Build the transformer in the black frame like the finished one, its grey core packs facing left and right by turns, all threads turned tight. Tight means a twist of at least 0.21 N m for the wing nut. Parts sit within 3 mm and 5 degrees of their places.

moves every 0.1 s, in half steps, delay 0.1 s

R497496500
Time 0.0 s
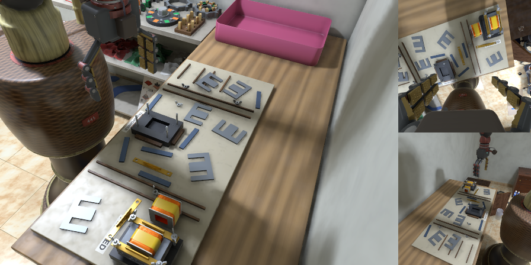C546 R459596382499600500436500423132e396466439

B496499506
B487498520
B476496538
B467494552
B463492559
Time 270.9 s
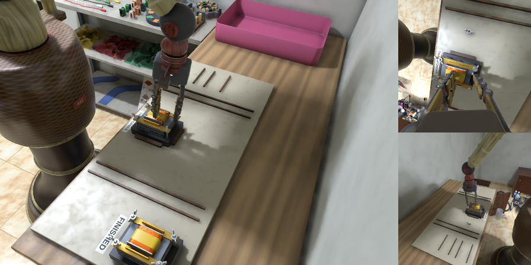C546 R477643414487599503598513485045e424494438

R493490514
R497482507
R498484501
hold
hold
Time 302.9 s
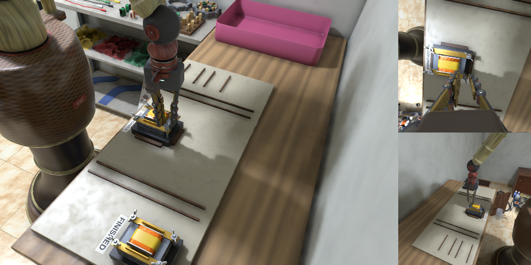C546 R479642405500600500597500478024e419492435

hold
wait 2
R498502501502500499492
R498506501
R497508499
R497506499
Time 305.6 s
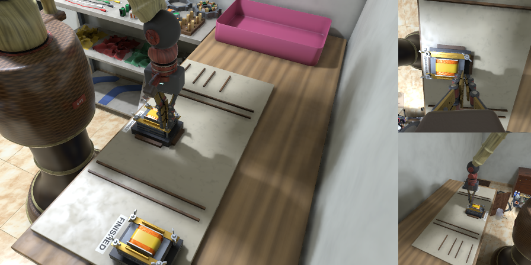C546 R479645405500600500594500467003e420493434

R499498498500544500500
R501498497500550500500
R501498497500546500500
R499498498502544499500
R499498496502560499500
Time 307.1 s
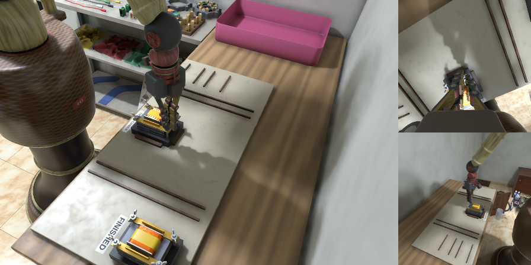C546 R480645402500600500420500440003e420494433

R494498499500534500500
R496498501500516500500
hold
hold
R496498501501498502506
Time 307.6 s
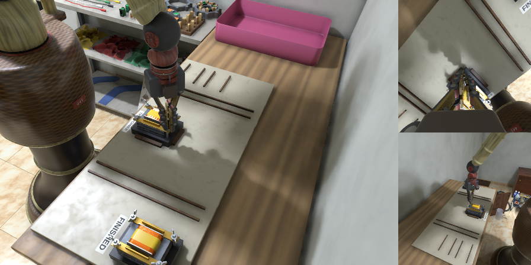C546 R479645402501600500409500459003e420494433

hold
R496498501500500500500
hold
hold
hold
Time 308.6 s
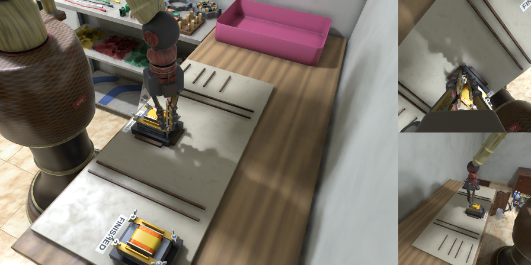C546 R478645404500600500409500459012e420493433

hold
hold
R499496498502500499488
R497496499
R497496499500500500500
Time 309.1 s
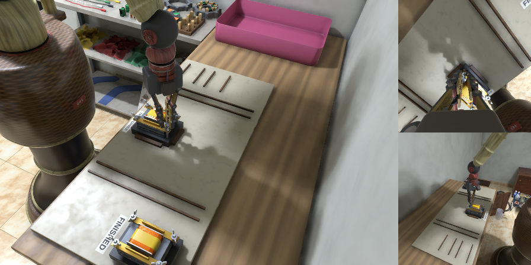C546 R478645405501600500409501459012e419493434

hold
hold
hold
hold
hold
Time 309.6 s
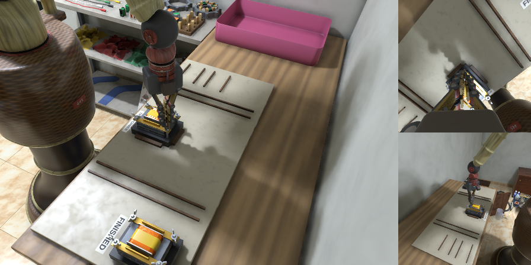C546 R478645405500600500409500459002e419493434

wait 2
R498498501500512500500
R498498501500528500500
R500498500500552500500
R500498500502574499500
R502498499502590499500
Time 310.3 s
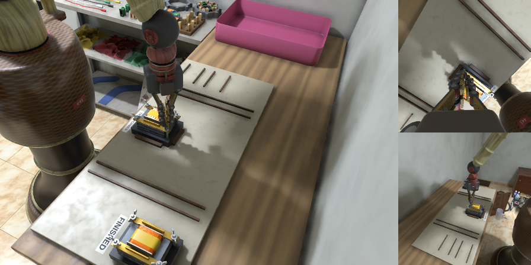C546 R478645405500600500402500478002e420493434

R502498499502596499500
R502498499500598500500
R501498497500594500500
R499498498502582499500
R498498497502568499500
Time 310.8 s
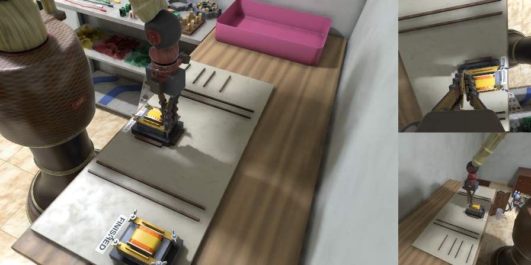C546 R479645405500600500419500559002e420493434

R496498498502548499500
R496498501501532502500
R496498501
R496498501500508500500
R496498501500504500500
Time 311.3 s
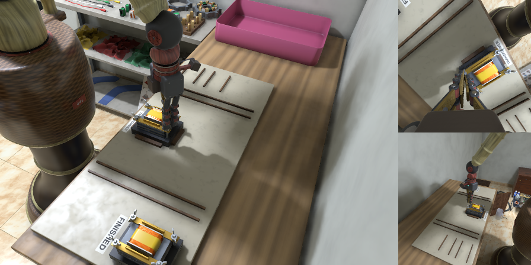C546 R480645404500600500447500585002e421494434

hold
R496498501501502502510
R496498501500502500508
hold
hold
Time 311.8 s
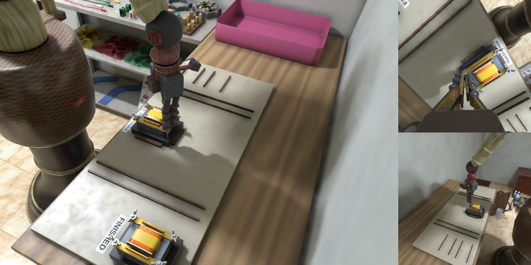C546 R480645404500600500448500585002e421494434

hold
R497498499
hold
hold
hold
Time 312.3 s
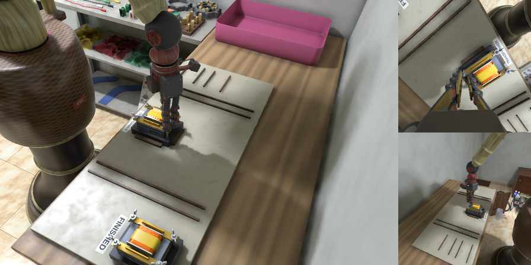C546 R480645404500600500449500586014e421494434

hold
R497488499500498500500
R497480499500494500510
R497482499500478500500
R497492499500460500500
R499496498500436500500
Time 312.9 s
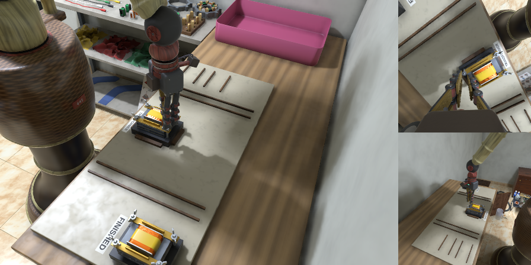C546 R479643404500600500439500579014e419492434

R499496496500416500500
R499496496500404500500
R498496497500400500500
R496496498500398500500
R496496498500398500500
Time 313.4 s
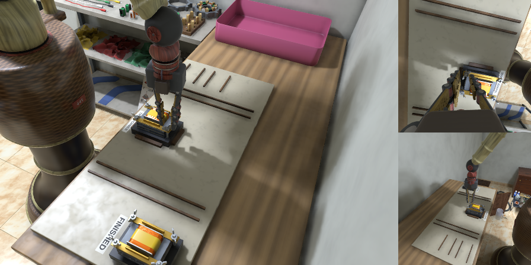C546 R480642404500600500400500509024e420492434

R498496497500398500500
R497496495500400500500
R497498495500412500500
R498498497499426498500
R499498498499444498500
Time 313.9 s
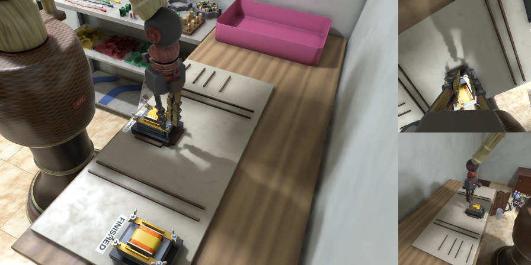C546 R480642403500600500429500429024e419493433

R497500499500464500500
R497506499500482500500
R497510499
hold
hold
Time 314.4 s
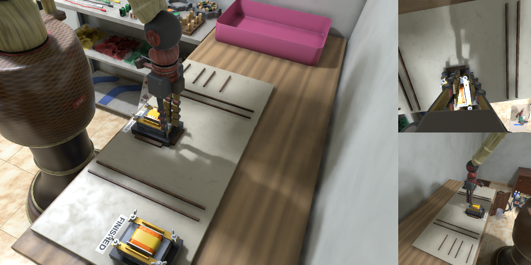C546 R480644403500600500448500415024e420493433

hold
hold
R497498499500516500500
R496498498500534500500
R496498498500542500500
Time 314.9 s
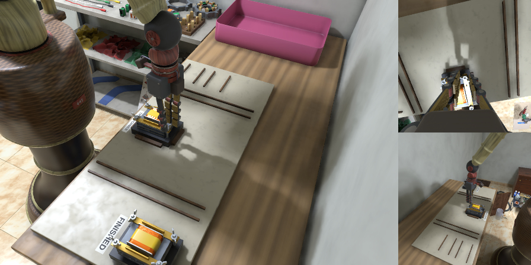C546 R480644402500600500441500419024e420494433

R494498499500542500500
R493498500500542500500
R493498500502540499500
R494498502503526501500
hold
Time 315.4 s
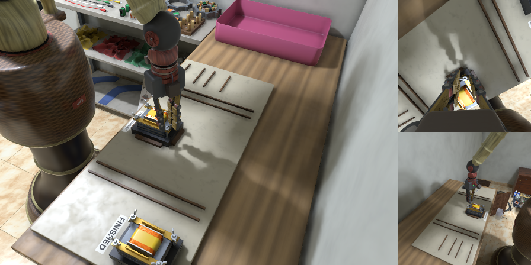C546 R479644402501600500417501444024e420493433

hold
R494498502500516500500
R494498502500526500500
R494498502500520500500
hold
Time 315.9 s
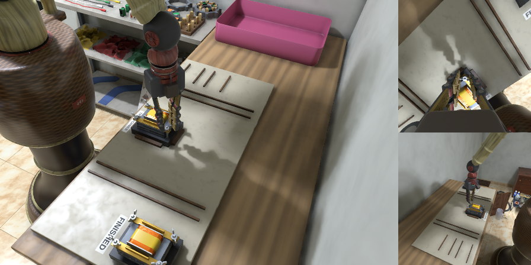C546 R479644402501600500412500453024e420493433

hold
R496498501503516501500
R494498502503526501500
R494498502500520500500
R497498502500510500500
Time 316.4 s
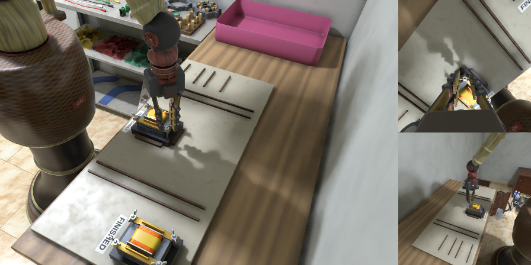C546 R479644402500600500407501462024e420493432

R497498502
hold
R496498501500506500500
R494498502500516500500
R494498502501524502500
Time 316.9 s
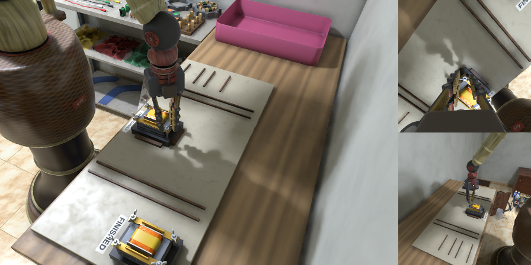C546 R479644402500600500406500465024e420493433

R494498502503520501500
hold
hold
R494498502500518500500
R494498502500526500500
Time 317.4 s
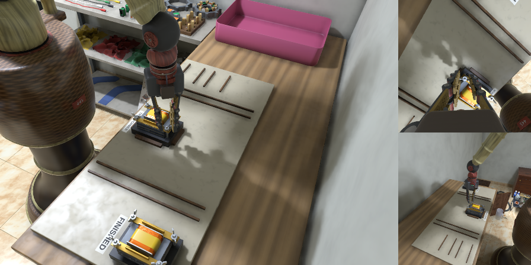C546 R479644402501600500403501474024e420493432

R494498502501520502500
R497498502501512502500
hold
hold
R494498502500516500500
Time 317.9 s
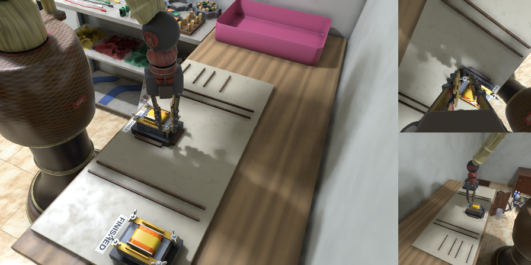C546 R479644402500600500401500483024e420493433

R494498502500526500500
R494498502501522502500
hold
hold
R497498502500490500503
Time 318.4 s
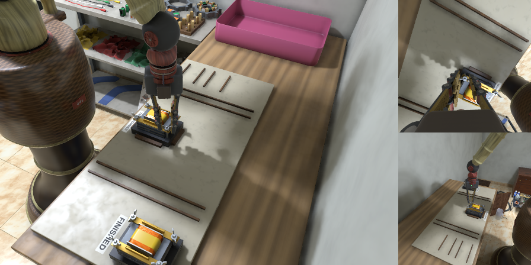C546 R478644402500600500400500493024e420493433

R497498502500474500500
R498498501500480500500
hold
R500496500
R497496499502500499500
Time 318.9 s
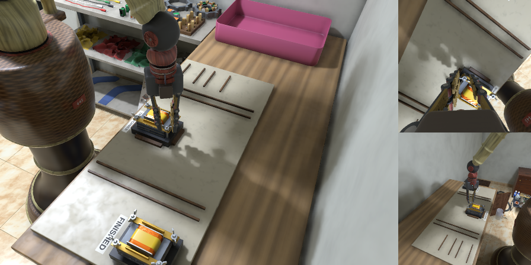C546 R478645402500600500402500481027e420493433

R497496499
R497496499500500500500
hold
hold
R498490501500498500500
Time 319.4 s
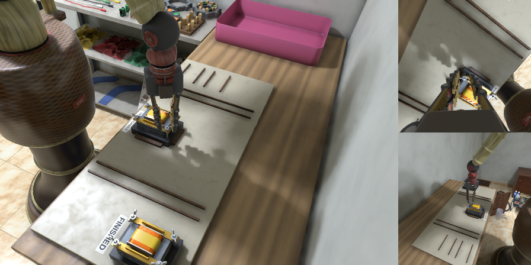C546 R478644402500600500402500480027e420493433

R497482502500492500497
R493484504500476500500
R490492509500456500500
R485498520500430500500
R481498525500408500500
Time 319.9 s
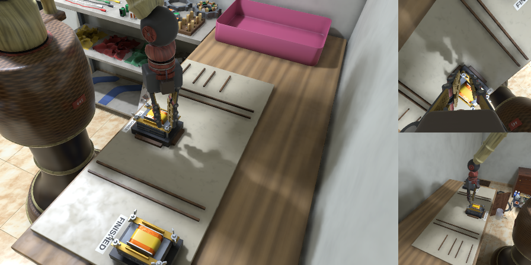C546 R477642404500600500410500457024e418492434

R479496526500396500500
R480496528500392500500
R479498529500392500500
R480498528500392500500
R479498526500392500500
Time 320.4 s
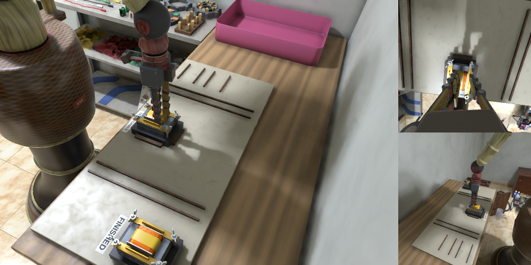C546 R472642411500600500485500401024e415489438

R479498526500392500500
R479498529500392500500
R480498528500392500500
R479498526500392500500
R479498526500392500500
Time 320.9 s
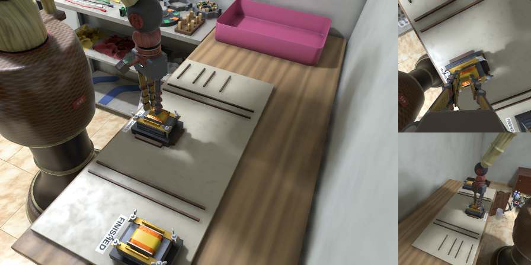C546 R467642419500600500575500434024e413487442

R480496528500392500500
R479496526500396500500
R481498522500408500500
R483498518500426500500
R489498512502448499500
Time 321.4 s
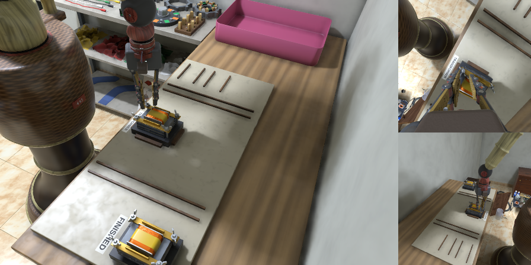C546 R463642426500600500598500521024e410485445

R491498508502468499500
R495496503500486500500
R497496499500496500500
hold
hold
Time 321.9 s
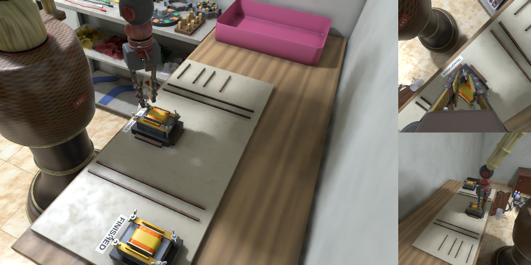C546 R462642427500600500591500541024e409485446

hold
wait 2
R497502499500500500492
R497506499
R498508501
R500506500
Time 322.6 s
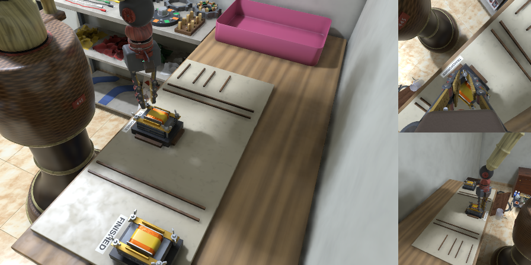C546 R462644427500600500591500541022e410485446

hold
hold
R496496501500500500491
hold
hold
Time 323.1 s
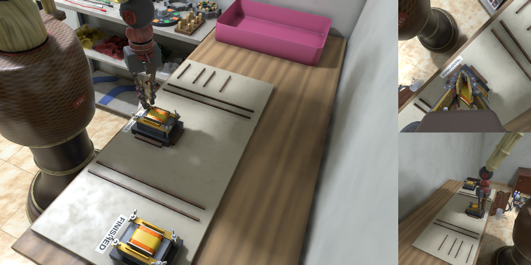C546 R462645427500600500591500541010e411486446

hold
hold
R498500497
R498502497
hold
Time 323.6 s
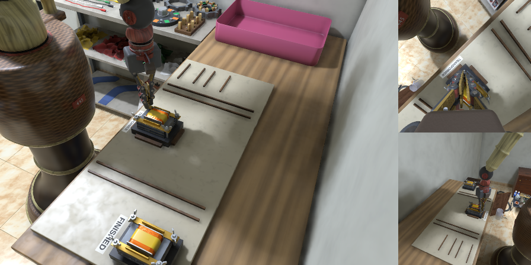C546 R462645427500600500591500541005e411486446

R497500499
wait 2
R497500499499500498506
hold
R497500499500500500500
hold
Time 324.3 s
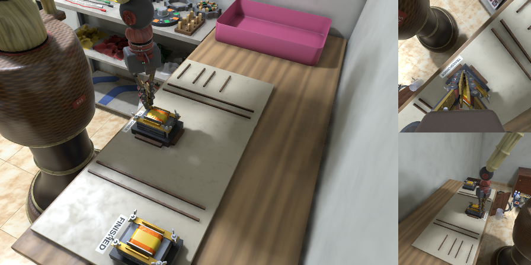C546 R462645427500600500591500541004e411486446

hold
hold
R497494499500500500504
R496490501
R497490499500500500492
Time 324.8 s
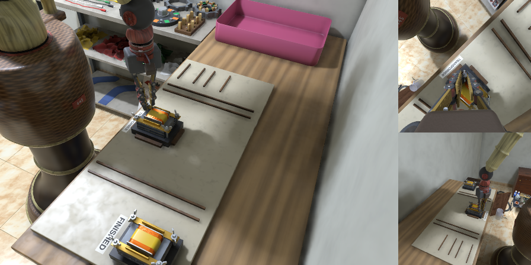C546 R462645427500600500591500541016e411486446

hold
hold
hold
hold
R497496499
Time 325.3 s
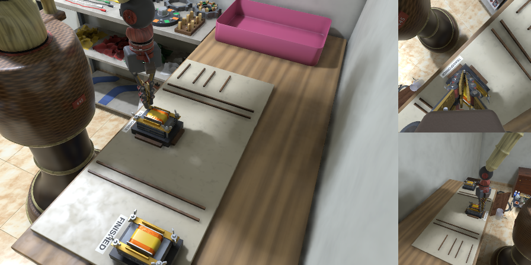C546 R462645427500600500591500541004e411486446

R497498499
R497500499
R497502499
hold
hold
hold
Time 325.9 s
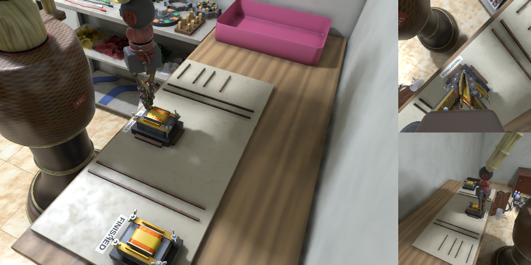C546 R462645427500600500591500541004e411486446

R497500499
hold
R497502499
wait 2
R497500499502502499500
R497498499502504499500
R497498499499504498500
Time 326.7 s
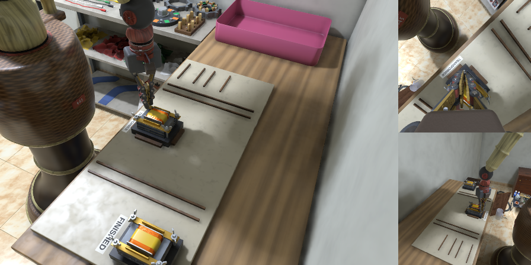C546 R462645427500600500592500540003e411486445

R497498499499506498500
R497498499500512500500
R497498499500518500500
R496498498500526500500
R494498499500534500500
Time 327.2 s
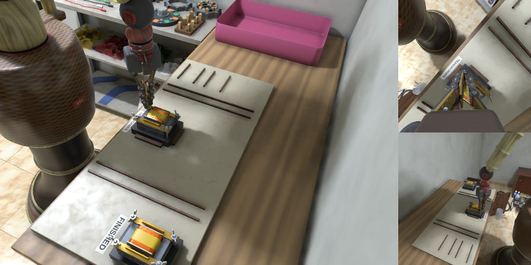C546 R462645427500600500595500532003e411486446

R494498499500544500500
R494498499500550500500
R494500499502546499500
R494500499502542499500
R493500500500558500500
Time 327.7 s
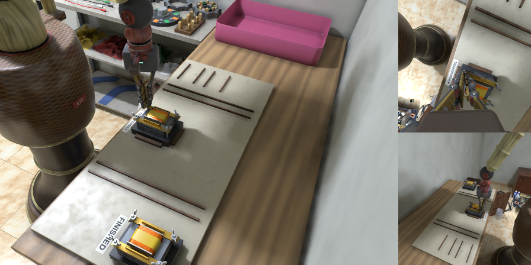C546 R461645427500600500600500493003e410486446

R493500500500578500500
R492498503501594502495
R492498503501602502500
R493498504500604500500
R493498504502604499500
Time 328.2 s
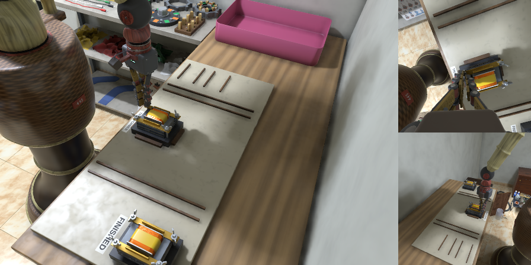C546 R460645428500600500569500428004e410486446

R494498506502604499500
R496500505501604502500
R497500507501604502500
R499500506502606499500
R499500506502606499500
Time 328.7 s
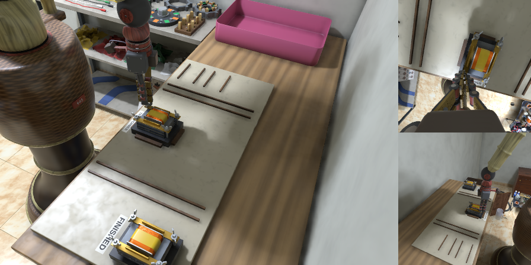C546 R460645429500600500480500402002e410485447

R501500504503604501500
R502500503503604501500
R502500503503606501500
R502500503502606499500
R503500501502602499500
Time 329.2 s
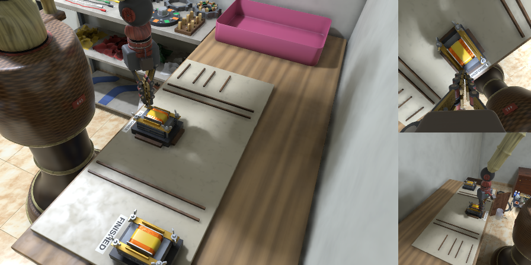C546 R461645430500600499408500461002e410485447

R503500501502590499500
R502500499502574499500
R500500500502554499500
R499500498502534499500
R497500499502518499500
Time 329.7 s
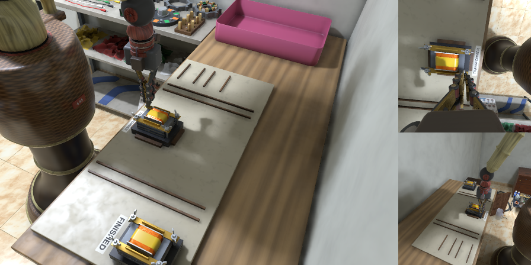C546 R462645430500600500405500532002e411486447

hold
hold
R497500499502504499510
R497500499502504499508
hold
hold
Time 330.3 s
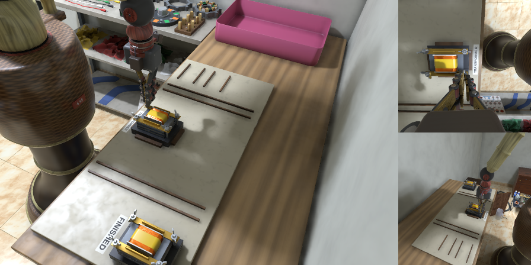C546 R462645430501600500408501538002e411486447

hold
hold
R499496498500500500500
hold
hold
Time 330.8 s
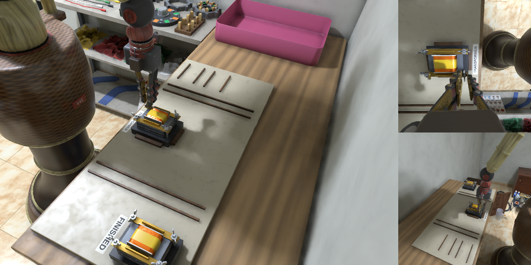C546 R462645430500600500408500539014e411486447

R497488499
R497480499500494500510
R499482498500480500500
R497492499500462500500
R499496498500436500500
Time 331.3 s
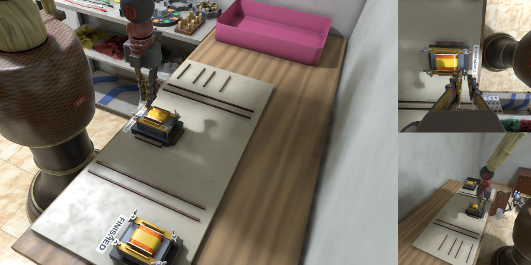C546 R462643430500600500406500533014e409484448

R499496498500414500500
R499496496500404500500
R499498496500400500500
R498498497500398500500
R498496497500396500500
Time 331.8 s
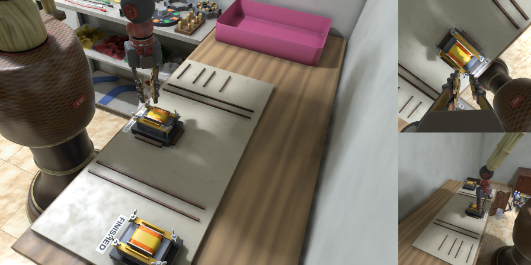C546 R462643430500600500409500458024e410485447

R501496497499396498500
R501496497499400498500
R499498498500410500500
R498498497500422500500
R498498497500442500500
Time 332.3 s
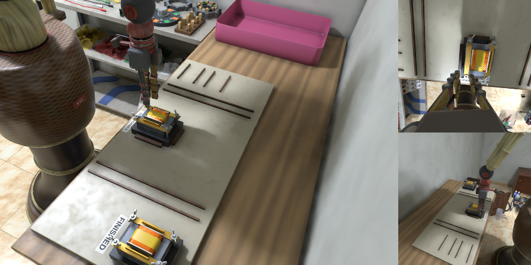C546 R463643429500600501478501402024e410485447

R499500498499462498500
R497506499499482498500
R497510499
R497506499
R497500499500500500500
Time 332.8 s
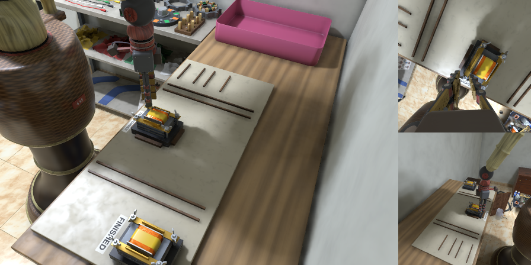C546 R463644429501600500510500400024e411486447

hold
hold
R499500498500518500500
R499500498500536500500
R496500498501542502500
